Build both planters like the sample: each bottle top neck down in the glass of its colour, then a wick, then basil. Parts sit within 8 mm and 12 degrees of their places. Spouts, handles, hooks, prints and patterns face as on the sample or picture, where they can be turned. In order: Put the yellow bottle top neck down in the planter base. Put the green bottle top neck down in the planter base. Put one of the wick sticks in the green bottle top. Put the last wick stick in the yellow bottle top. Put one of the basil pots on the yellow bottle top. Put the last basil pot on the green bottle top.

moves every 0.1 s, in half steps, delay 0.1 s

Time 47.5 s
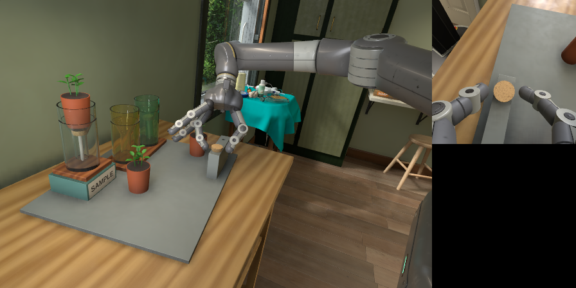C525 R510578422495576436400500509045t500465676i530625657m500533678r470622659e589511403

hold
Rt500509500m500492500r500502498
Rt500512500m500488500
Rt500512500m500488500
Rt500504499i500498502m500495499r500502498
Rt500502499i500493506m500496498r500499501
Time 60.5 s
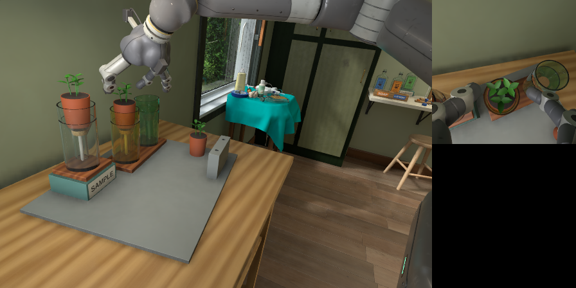C525 R449539425450577541564500577069t500453676i530614665m500545678r470617663e582487397

R569464527r500507494e569486502
R585488532i500506495e584494503
R589514533500500500500e589510506
R587532532e588522505
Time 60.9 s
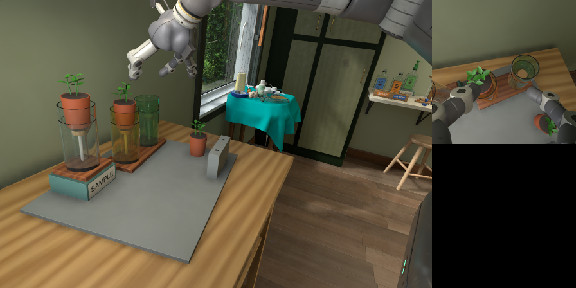C525 R467536432450576541564500577070t500452676i530624657m500546678r470624657e600486398

R580548532e580530503
R576556532e572534501
R569566531e565538500
R562570532e556542500
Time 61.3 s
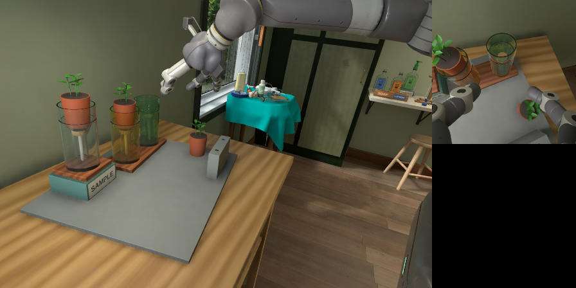C525 R484548438450576541564500577070t500452676i530624657m500546678r470624657e616493398

R556574536e550542499
R549572536e541542499
R537558533e530538500
R526542527
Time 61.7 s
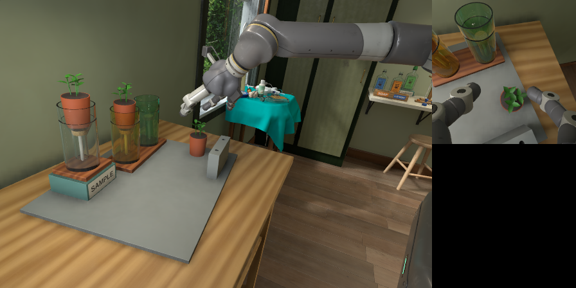C525 R495563446450577541564500577070t500452676i530624657m500546678r470624657e626503397

R514522516
hold
hold
R498498499
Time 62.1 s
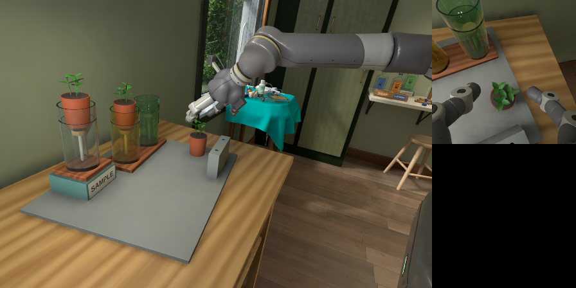C525 R497566448450577541564500577070t500452676i530624657m500546678r470624657e627505397

hold
hold
R500522500
R500544500
R499558502
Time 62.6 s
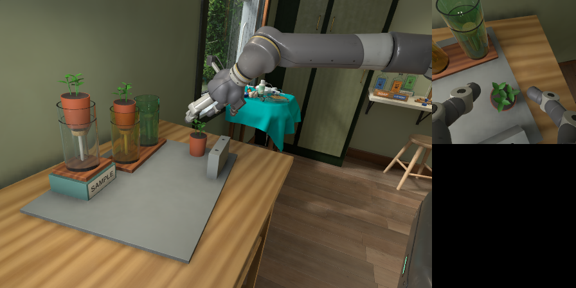C525 R497569448451577541564500577070t500452676i530624657m500546678r470624657e626507398

R500560500
R501548498
R501532498
R500522500
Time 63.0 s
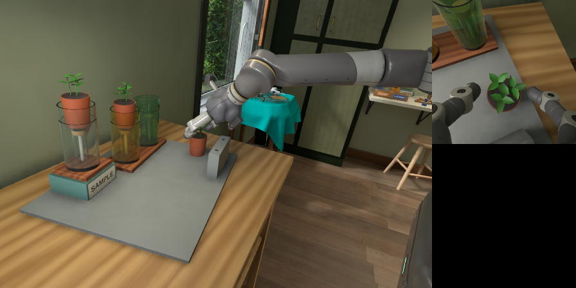C525 R497581448450577541564500577070t500452676i530624657m500546678r470624657e626513398

R500514500
R500508500
hold
hold
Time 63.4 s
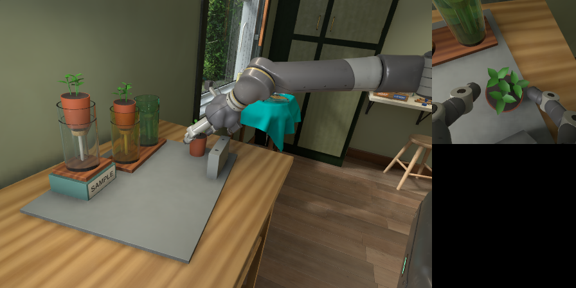C525 R497584448450577541564500577070t500452676i530624657m500546678r470624657e626514399

hold
Rt500508500m500492500
Rt500512500m500488500
Rt500512500m500488500
Rt500503499i500499501m500496499r500499501
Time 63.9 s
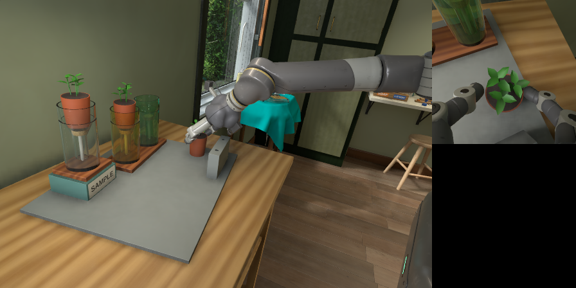C525 R497584448451577541564500577053t500461676i530624657m500537678r470624657e626514399

Rt500504499i500494505m500493499r500494505
Ri500493506m500493498r500493506
Rt500506499i500492506m500491498r500492506
Ri500492506r500492506
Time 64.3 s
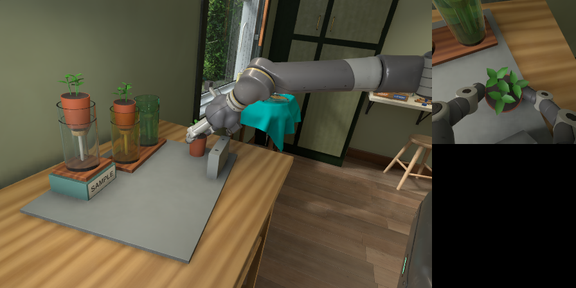C525 R497584448451577541564500577051t500461676i530618662m500536678r470618663e626514399

R500492500i500492506r500492506e500502500
R500478500t500506499i500492505r500492505e505494498
R500458500i500492505r500492505e504478497
R496436503i500492505r500492505e497460496
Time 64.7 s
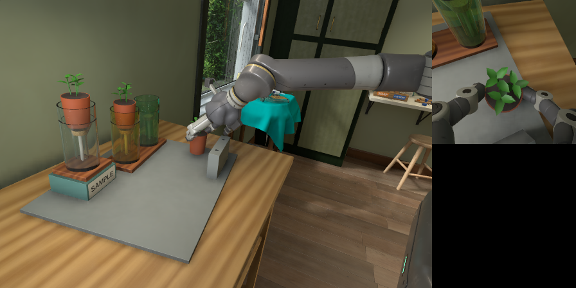C525 R497579448450577541564500577051t500461676i530608669m500536678r470608669e626512398

R486422506i500492505r500492505e485456499
R469414511i500492504r500492504e470454502
R458414516e457456505
R450416519e450462506
